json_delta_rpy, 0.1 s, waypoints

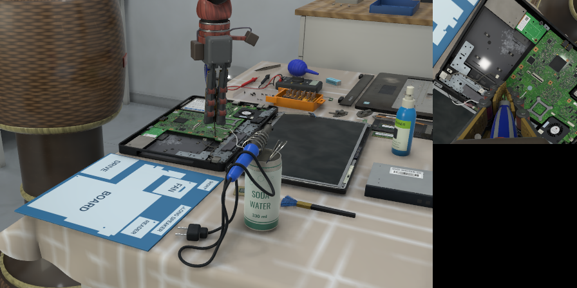R 437 -344 64, 0 0 -100, -27 96 0, 10. Base. Camera 416 -1443 457, 2 92 -39, 100 -2 1

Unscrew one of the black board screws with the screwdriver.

{"arm": {"position": {"x": 1.1, "y": 0.0, "z": -1.2}, "rotation": {"roll": 0.1, "pitch": 0.1, "yaw": -17.3}, "grip": 0.02}, "base": {"forward": 0.0, "left": -0.1, "turn_left": 0.0}}
